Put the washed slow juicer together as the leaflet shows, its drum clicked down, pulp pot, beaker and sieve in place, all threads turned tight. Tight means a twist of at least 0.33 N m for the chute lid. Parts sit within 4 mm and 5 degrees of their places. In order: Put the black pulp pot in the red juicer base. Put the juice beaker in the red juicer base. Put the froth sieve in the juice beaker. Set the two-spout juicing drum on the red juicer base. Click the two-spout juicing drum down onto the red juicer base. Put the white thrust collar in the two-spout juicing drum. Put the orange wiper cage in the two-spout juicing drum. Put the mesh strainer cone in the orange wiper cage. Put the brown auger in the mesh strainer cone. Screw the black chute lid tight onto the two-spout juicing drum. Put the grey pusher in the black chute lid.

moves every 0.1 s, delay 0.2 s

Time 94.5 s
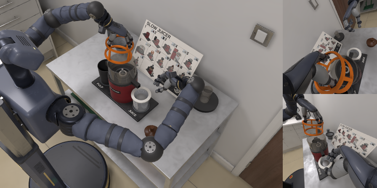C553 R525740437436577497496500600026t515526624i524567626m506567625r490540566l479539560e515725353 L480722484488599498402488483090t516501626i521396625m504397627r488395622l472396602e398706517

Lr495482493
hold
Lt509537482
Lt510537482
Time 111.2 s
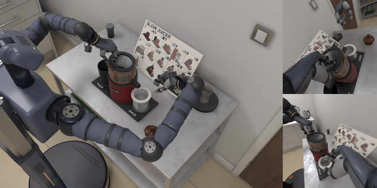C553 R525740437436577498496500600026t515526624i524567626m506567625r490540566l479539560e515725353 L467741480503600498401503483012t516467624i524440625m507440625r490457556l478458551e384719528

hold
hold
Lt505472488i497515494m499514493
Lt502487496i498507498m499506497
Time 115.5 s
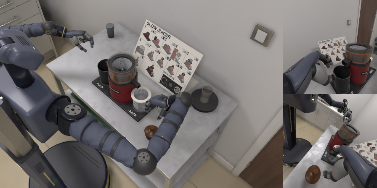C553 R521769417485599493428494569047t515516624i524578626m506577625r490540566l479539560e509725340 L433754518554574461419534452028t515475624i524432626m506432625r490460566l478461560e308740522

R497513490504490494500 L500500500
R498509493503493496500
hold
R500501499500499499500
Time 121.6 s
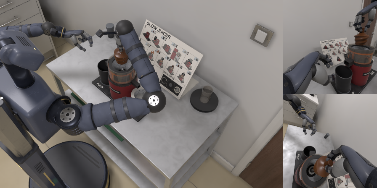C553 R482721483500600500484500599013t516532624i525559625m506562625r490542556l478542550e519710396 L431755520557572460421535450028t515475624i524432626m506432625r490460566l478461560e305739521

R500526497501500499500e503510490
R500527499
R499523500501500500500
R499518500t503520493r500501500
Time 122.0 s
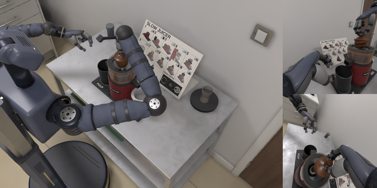C553 R481728482501600501484499599013t516532624i525559625m506562625r490542556l478542550e520713393 L431755520557572460421535450028t515475624i524432626m506432625r490460566l478461560e305739521

R500514499
R500512499
R500514499
R500516500
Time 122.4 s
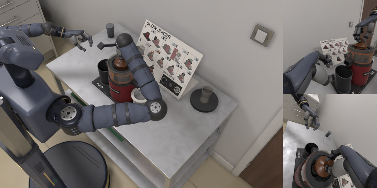C553 R481736482501600502484498599013t516532624i525559625m506561625r490543556l478542550e520717391 L431755520557572460421535450028t515475624i524432626m506432625r490460566l478461560e305739521

R500515500
R499511500
R499505500
hold
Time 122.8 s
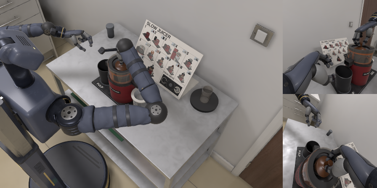C553 R481743482501600502484498599013t517532624i525559625m506561625r490543556l478542550e521721390 L431755520557572460421535450028t515475624i524432626m506432625r490460566l478461560e305739521

hold
R500500500
R500501500t501516495i498492497m499492497
R500500500t500505499i499497499m500497499
Rt500499500i500501500m500501500
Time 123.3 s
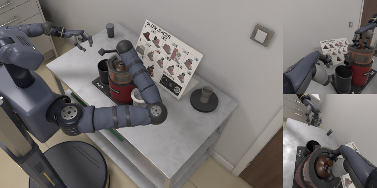C553 R481745482501600502484498599013t517532624i525559625m506561625r490543556l478542550e521721390 L431755520557572460421535450028t515475624i524432626m506432625r490460566l478461560e305739521

Rt500498500i500502500m501502500
Rt500497500i500503500m500503500
Rt500496500i500504500m500504500
Rt500493500i500509500m500508500r500498503l500498504
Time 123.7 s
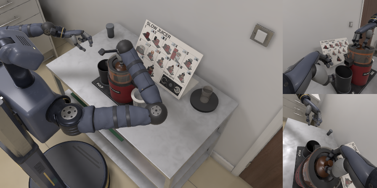C553 R481745482501600502484498599017t516530625i525561626m506563625r490543556l478542550e521721390 L431755520557572460421535450028t515475624i524432626m506432625r490460566l478461560e305739521

Rt499495500i499508500m500506500r500497504l500499503
Ri499505500r500498506l501498506
Rl500499503
Rr500500503l500500502
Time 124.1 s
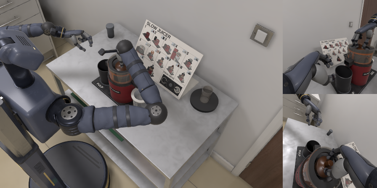C553 R481745482501600502484498599031t516524625i524570625m506570625r490541559l478541553e521721390 L431755520557572460421535450028t515475624i524432626m506432625r490460566l478461560e305739521

R500500499r500500502l500500502
Rr500500502
Rr500500502
Rr500500502l500500502
hold
Rl501500501
R500494500t500492500i500508500m500508500
R500483499t500484500i500517500m500516500
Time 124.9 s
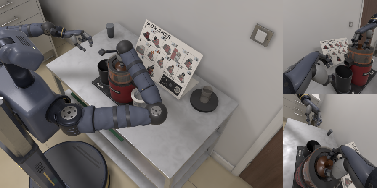C553 R481745482501600502484498599032t515523625i524570625m506571625r490540565l478540559e521721389 L431755520557572460421535450028t515475624i524432626m506432625r490460566l478461560e305739521

R506475499500502500500t500476500i500524500m500523500
R517473498500505500500t500480500i500519500m500519500
R531481496500509500500e500490488
R545495494500512500500
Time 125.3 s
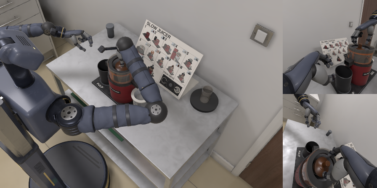C553 R482739482501600502485498599062t515509625i524586626m506586626r490540566l479540559e521719390 L431755520557572460421535450028t515475624i524432626m506432625r490460566l478461560e305739521

R553506493500514500500
R554510493500515500500
R554510494500515500500
R553509494499515500500
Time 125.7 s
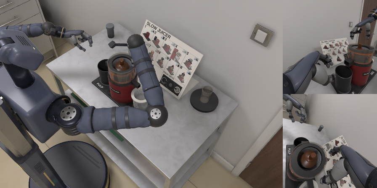C553 R500735480501600502502498600085t515496625i524596626m506597626r490540566l479540559e521718383 L431755520557572460421535450028t515475624i524432626m506432625r490460566l478461560e305739521

R553508494499515500500
R553509493500515500500
R553510493500515499500e499500493
R553510494500515499500
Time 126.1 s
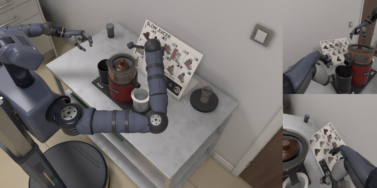C553 R523739477500600501524499597085t515496625i524596626m506597626r490540566l479540559e521720379 L431755520557572460421535450028t515475624i524432626m506432625r490460566l478461560e305739521

R552510494500515499500
R551514494500515500500
R551518494500515500500
R550521495500515499500
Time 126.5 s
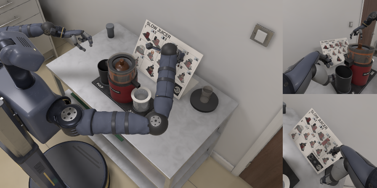C553 R547744474501600501545499589085t515496625i524596626m506597626r490540566l479540559e521721378 L431755520557572460421535450028t515475624i524432626m506432625r490460566l478461560e305740521

R549523495500515499500
R547525495500515500500
R546528495500516500500e500504517
R545530496500516499500
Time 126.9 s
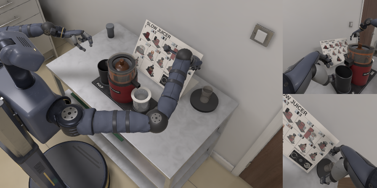C553 R569753472500600500564500577085t515496625i524596626m506597626r490540566l479540559e521723382 L431755520557572460421535450028t515475624i524432626m506432625r490460566l478461560e305740521

R542531496500515499500
R537532496500513499500
R530527498500511499500
R522521499500508499500
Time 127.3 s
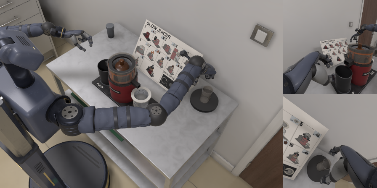C553 R586763470500600500579500562085t515496625i524597626m506597626r490540566l479540559e521726392 L431755520557572460421535450028t515475624i524432626m506432625r490460566l478461560e305739521

R513512499500505499500
hold
hold
hold
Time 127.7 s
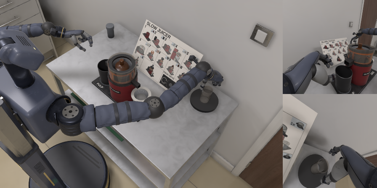C553 R598775468500600500587500549085t515496625i524597626m506597626r490540566l479540559e519729402 L431755520557572460421535450028t515475624i524432626m506432625r490460566l478461560e305739521

hold
R500501501
R500502501t500503500i500497500m500496500
R499507501t500504500i500496500
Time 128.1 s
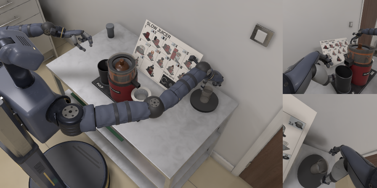C553 R599775468500600500587500549085t515496625i524597626m506597626r490540566l479540559e519729402 L431755520557572460421535450028t515475624i524432626m506432625r490460566l478461560e305739521

R499513501m500496500
R500519501t500503500i500497500m500495500
R500521501t500503500i500497500m500495500
R499521500t500503500i500496500m500495500
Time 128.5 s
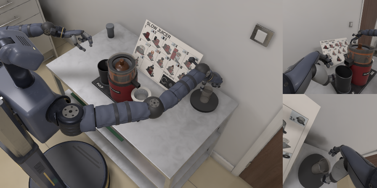C553 R598779469500600500587500549077t515500625i524593626m506593626r490540566l479540559e519730402 L431755520557572460421535450028t515475624i524432626m506432625r490460566l478461560e305739521

R499518501t500503500i500497500m500495500
R500514500t500503500i500496500m500495500
R500509500t500503500m500495500
R500505500t500503500i500496500m500495500
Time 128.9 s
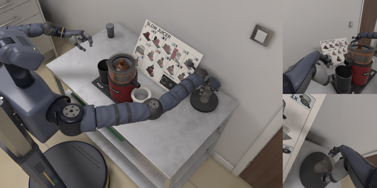C553 R598787469500600500587500549069t515504625i524589626m506586626r490540566l479540559e518734403 L431755520557572460421535450028t515475624i524432626m506432625r490460566l478461560e305739521

Rt500503500i500496500m500495500
Rt500503500i500496500m500495500
Rt500503500i500496500m500494500
Rt500504500i500495500m500499500
